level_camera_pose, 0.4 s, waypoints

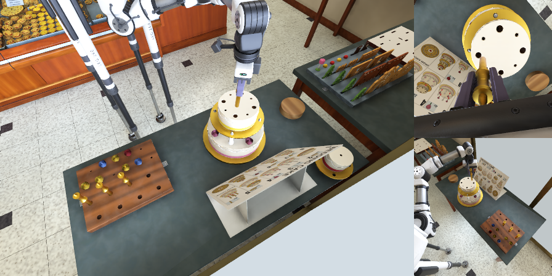R 93 470 491, -2 100 1, 16 0 99, 23. Base. Camera 825, -3 84 54, 100 3 0
R523617373498600501516500599023 B500500500

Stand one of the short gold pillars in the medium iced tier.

R540621380499600501516499599013
